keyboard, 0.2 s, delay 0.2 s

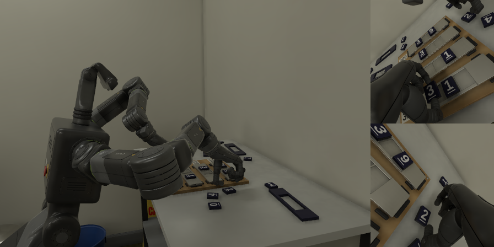R 135 378 882, 8 98 -19, 92 0 38, 27, tips 16 18 107, 16 76 107, 6 44 74, -10 41 66, -21 40 59. L -81 366 1021, 0 100 0, -96 0 -27, 19, tips 17 -23 107, 17 -69 107, 6 -45 63, -10 -42 56, -22 -42 51. Base. Camera 404, -1 19 98, 100 3 0

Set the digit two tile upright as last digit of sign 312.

L> x15
